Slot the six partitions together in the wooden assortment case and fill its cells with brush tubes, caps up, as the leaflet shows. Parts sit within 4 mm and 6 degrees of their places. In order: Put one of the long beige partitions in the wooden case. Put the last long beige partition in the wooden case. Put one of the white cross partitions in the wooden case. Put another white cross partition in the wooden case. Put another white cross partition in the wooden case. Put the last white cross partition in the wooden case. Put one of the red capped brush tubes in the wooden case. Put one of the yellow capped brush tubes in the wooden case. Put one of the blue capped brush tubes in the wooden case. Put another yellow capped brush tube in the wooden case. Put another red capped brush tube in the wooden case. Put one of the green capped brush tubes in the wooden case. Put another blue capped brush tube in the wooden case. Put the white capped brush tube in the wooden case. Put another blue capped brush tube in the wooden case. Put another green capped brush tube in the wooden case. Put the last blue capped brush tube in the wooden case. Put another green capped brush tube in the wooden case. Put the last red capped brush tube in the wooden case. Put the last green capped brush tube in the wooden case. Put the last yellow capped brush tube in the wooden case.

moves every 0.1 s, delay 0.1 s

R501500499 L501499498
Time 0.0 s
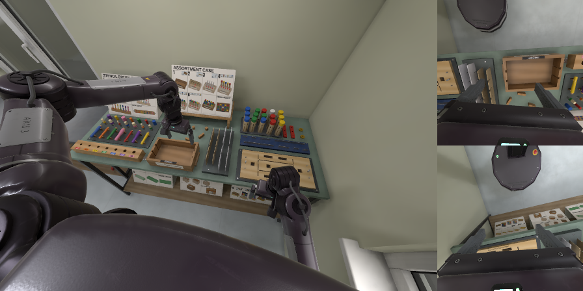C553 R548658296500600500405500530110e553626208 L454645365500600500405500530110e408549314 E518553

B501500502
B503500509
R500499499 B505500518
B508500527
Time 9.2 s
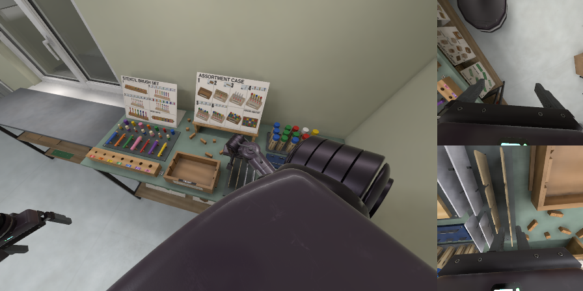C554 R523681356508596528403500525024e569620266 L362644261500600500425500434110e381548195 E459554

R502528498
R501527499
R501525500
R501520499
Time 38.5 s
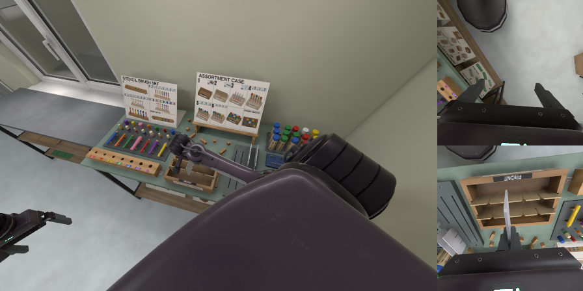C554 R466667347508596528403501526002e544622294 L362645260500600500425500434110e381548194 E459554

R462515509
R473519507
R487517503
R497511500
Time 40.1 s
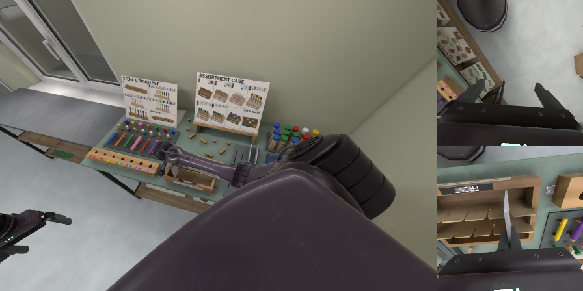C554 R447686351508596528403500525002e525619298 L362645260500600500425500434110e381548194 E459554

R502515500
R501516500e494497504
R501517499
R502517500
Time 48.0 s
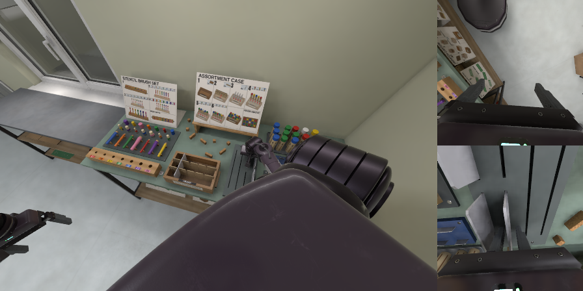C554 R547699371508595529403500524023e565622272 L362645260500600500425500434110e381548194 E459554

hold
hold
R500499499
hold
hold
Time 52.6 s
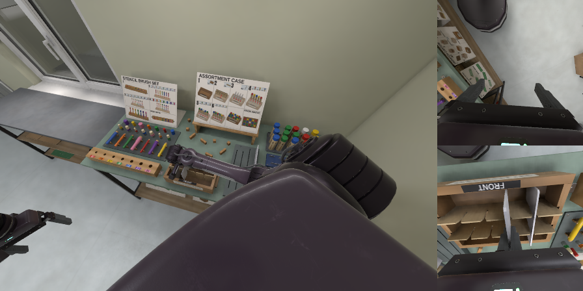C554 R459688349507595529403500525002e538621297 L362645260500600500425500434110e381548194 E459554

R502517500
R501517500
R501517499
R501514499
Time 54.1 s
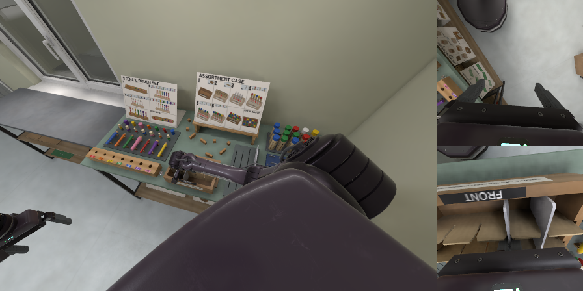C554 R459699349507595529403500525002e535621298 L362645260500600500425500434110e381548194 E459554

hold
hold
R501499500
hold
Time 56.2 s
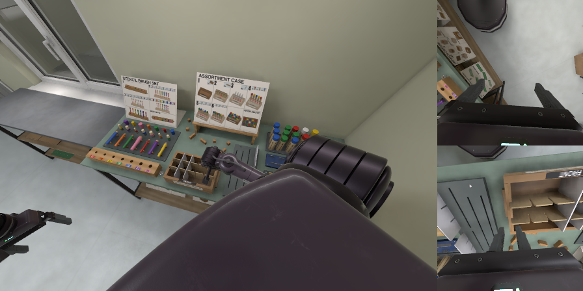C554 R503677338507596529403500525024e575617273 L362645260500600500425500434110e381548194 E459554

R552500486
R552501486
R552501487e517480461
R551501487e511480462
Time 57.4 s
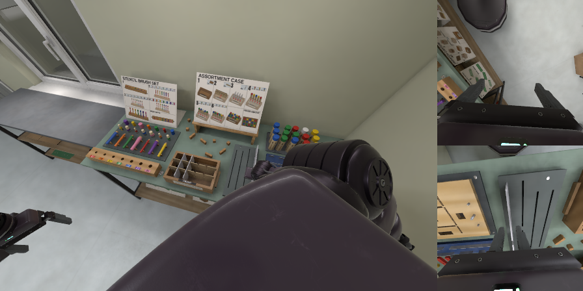C554 R546682328508596528403501526024e589600242 L361645261500600500425500434110e381548195 E459554

hold
hold
hold
R501507500
R501515500
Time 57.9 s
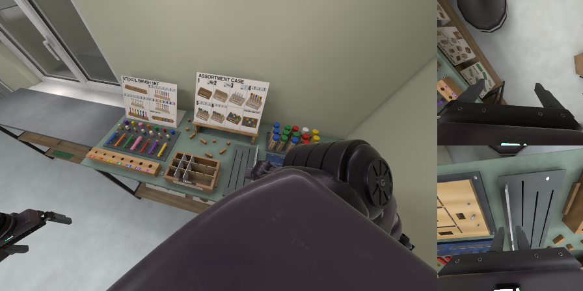C554 R546682328508596528403501526024e590600243 L361645261500600500425500434110e381548195 E459554

R501522500
R500526500
R501527500500499500500
R501524500
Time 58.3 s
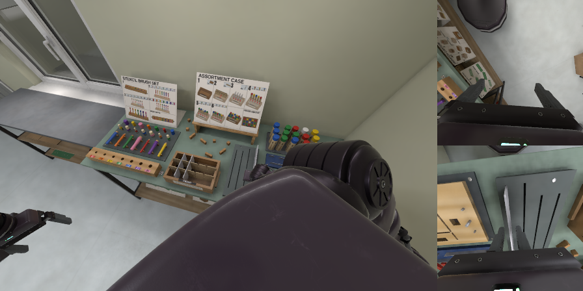C554 R546693328508596528403501526024e591602248 L361645261500600500425500434110e381548195 E459554

R500516499
R501509499
R501504499
hold
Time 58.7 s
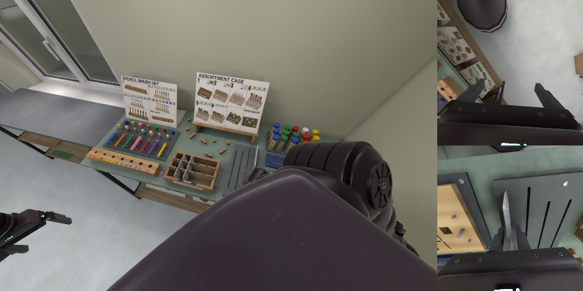C554 R546699328508596528403501525024e590603250 L361645261500600500425500434110e381548195 E459554

hold
R501499500500500500476
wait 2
R500500499
hold
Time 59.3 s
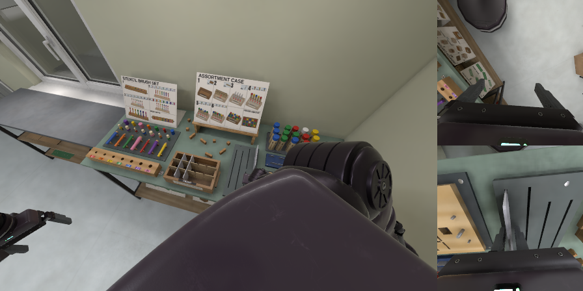C554 R546699328508596528403501525005e590603250 L361645261500600500425500434110e381548195 E459554

R501500499
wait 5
R501501499
hold
hold
R501492499e502497500
R501481499e503495495
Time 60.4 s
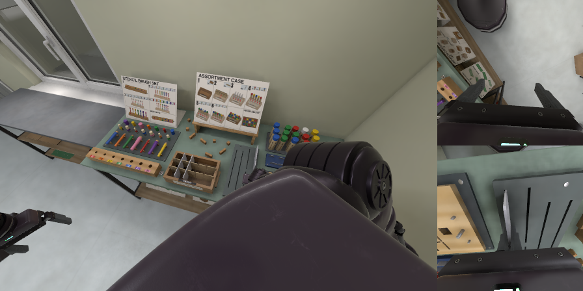C554 R546699328508596528403501525002e591602250 L361645261500600500425500434110e381548195 E459554

R501467500e500494487
R500457499e495495480
R496452499e487500478
R490455499e479507480
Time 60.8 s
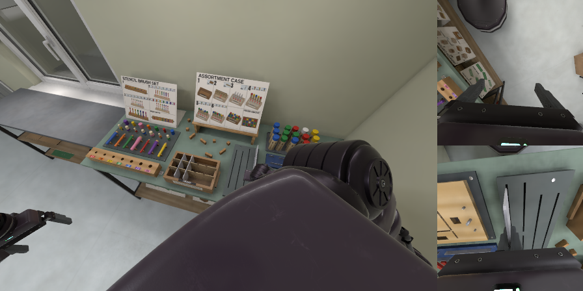C554 R546686328508596528403501525002e590600244 L361645261500600500425500434110e381548195 E459554

R479469499e487510497
R467484499e503509520
R456494500500500501500e511511540
R449499501e506516551
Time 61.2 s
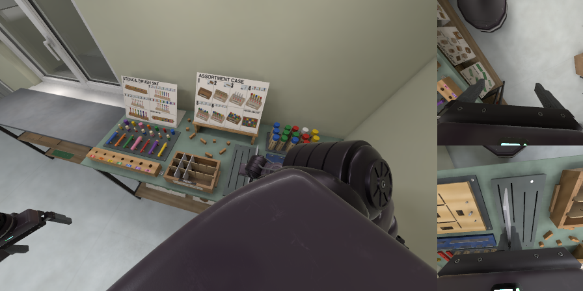C554 R534672328508596528403501525002e589604249 L361645261500600500425500434110e381548196 E459554

R448500503e493521552
R447500505e478525546
R446500509e467527539
R447499512
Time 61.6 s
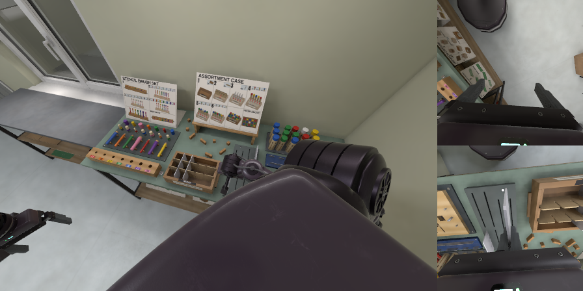C554 R510672329508596529403500525002e581614270 L361645261500600500425500434110e381548195 E459554

R448499515
R450499518
R451499522
R454500524
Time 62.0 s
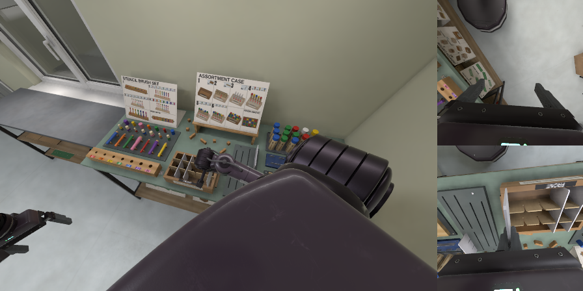C554 R487672337508596528403500525002e562622284 L362645261500600500425500434110e381548195 E459554

R462505522
R473510517
R486510509
R497508502
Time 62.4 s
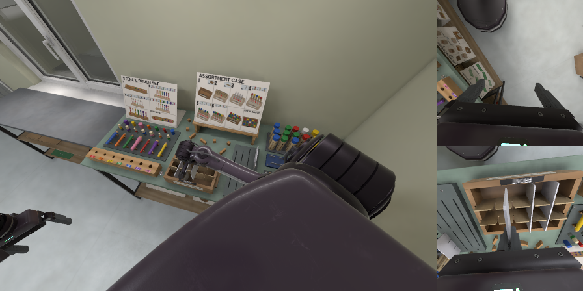C554 R472675345508596528403501525002e550623291 L362645260500600500425500434110e382548194 E459554

R501505499
hold
hold
hold
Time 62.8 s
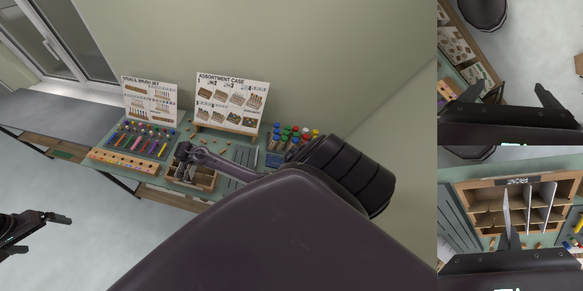C554 R471677345507596528403500525002e549623291 L362645260500600500425500434110e381548194 E459554

R502504501
R502508502
R502511501
R502513500
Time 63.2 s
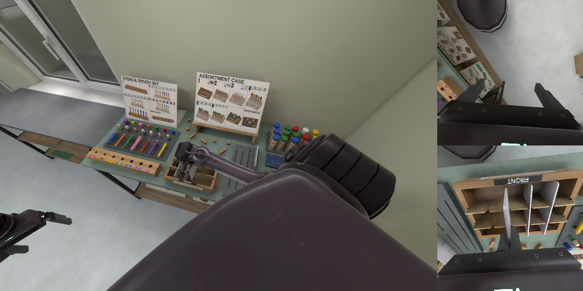C554 R471679346507596528403500525002e549622292 L362645260500600500425500434110e381548194 E459554

R502514500
R501513500
R501513500
R501513500
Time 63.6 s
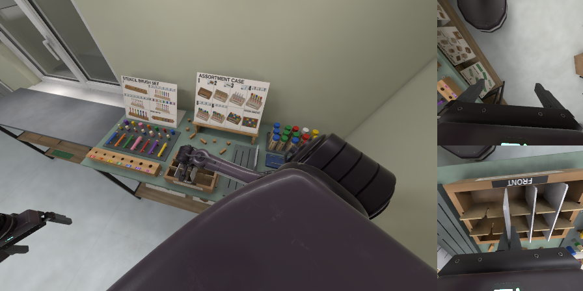C554 R471686346507596528403500525002e549622293 L362645260500600500425500434110e381548194 E459554

R501515500
R502517499
R502518499
R501517500
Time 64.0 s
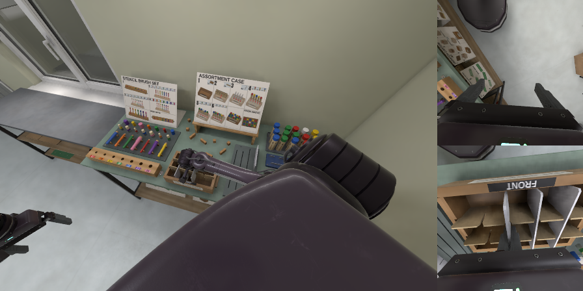C554 R471692346508596528403500525002e548622293 L362645260500600500425500434110e381548194 E459554

R501514500
R501510500
R501505499
hold
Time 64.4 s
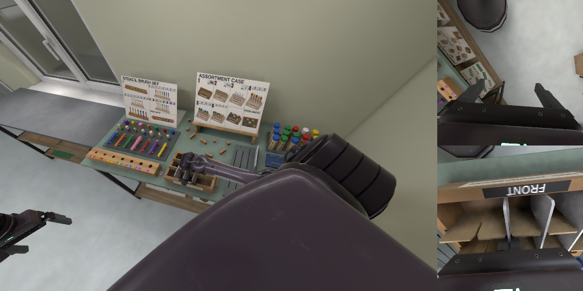C554 R471699346508596529403500525002e547622294 L362645260500600500425500434110e381548194 E459554

hold
hold
R501500500
hold
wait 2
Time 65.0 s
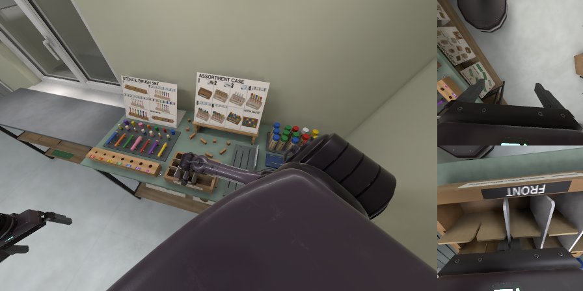C554 R471699346508596529403500525002e547622294 L362645260500600500425500434110e381548194 E459554

hold
hold
hold
hold
R501499500500500500522
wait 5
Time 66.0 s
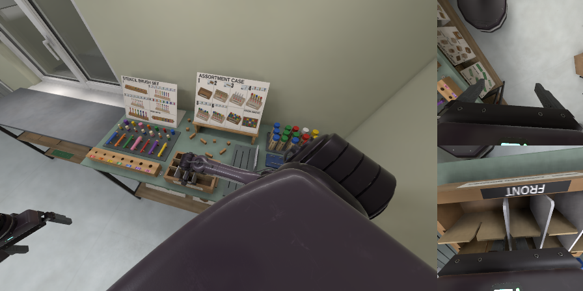C554 R471699346508596528403500525024e547622294 L362645260500600500425500434110e381548194 E459554

hold
hold
R502493499
R502484499
R502472500
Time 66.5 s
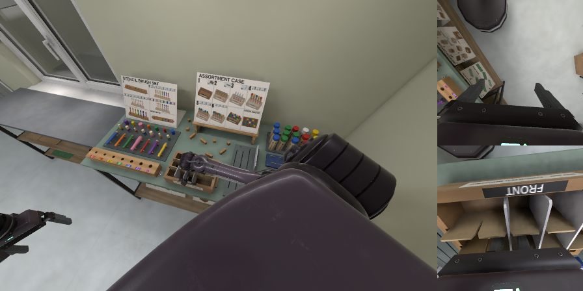C554 R471695346508596528403500525024e548622293 L362645260500600500425500434110e381548194 E459554

R502464500
R505466500
R510472502
R524480506500500500500
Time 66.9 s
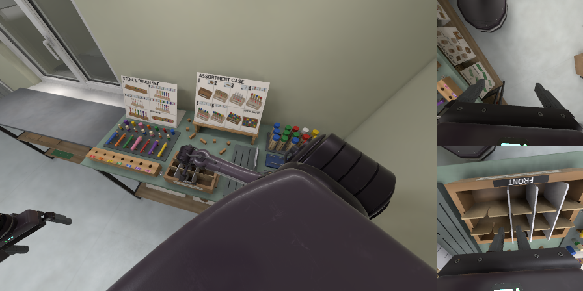C554 R473682346507596529403500525024e550622292 L362645260500600500425500434110e381548194 E459554

R539488510
R548494512
R551498512
R552499512
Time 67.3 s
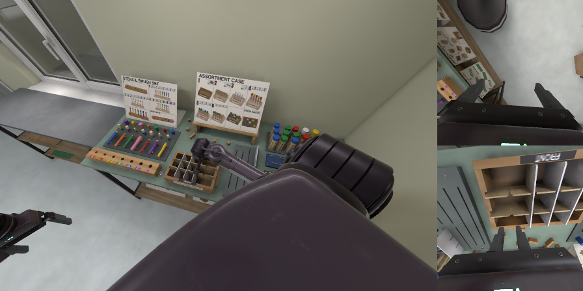C554 R492678352507596528403500525024e561622282 L362645260500600500425500434110e381548194 E459554

R551499513
R551500513
R551500513
R551500512
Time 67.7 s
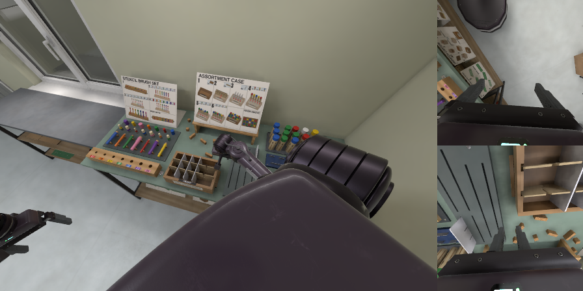C554 R512677357507596528403500525024e565622273 L362645261500600500425500434110e381548194 E459554

R551500512e498500486
R552500513
R552500513
R551501512
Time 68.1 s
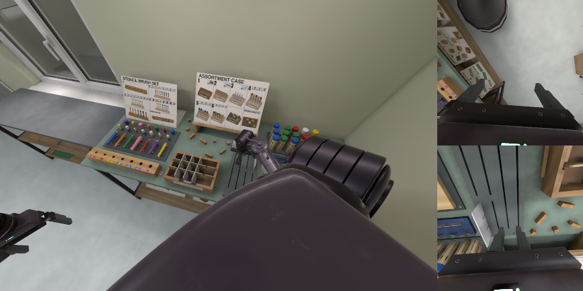C554 R535678363507596528403500525024e563622265 L362645261500600500425500434110e381548195 E459554

R548503512
R541507510
R531509508
R519508504
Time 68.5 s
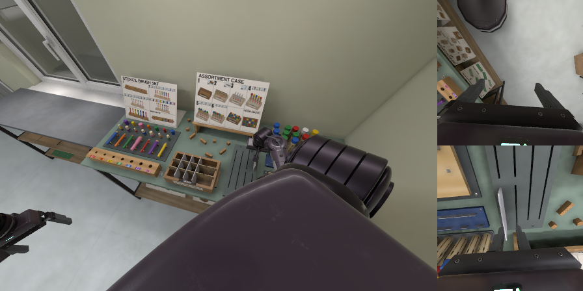C554 R554680368507596528403500525024e559623265 L362645261500600500425500434110e381548195 E459554

R508506501
R503503499
R501501499
hold
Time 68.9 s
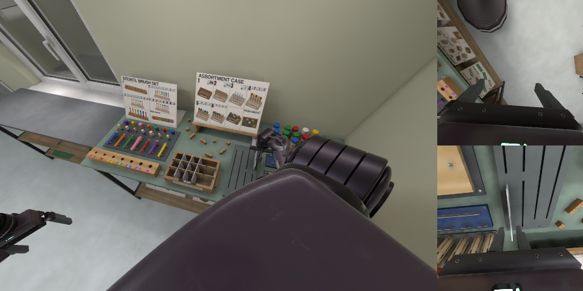C554 R557683369507596528403500525024e561623266 L362645261500600500425500434110e381548195 E459554

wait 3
R500499499
hold
R500499499
hold
hold
R501506500
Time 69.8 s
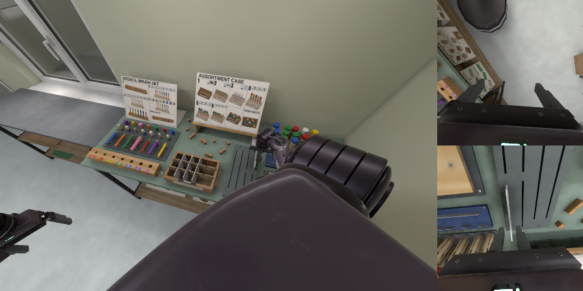C554 R557682369507596528403500525024e561623266 L361645261500600500425500434110e381548195 E459554

R501514500e512497504
R501521499
R501526499
R500527499
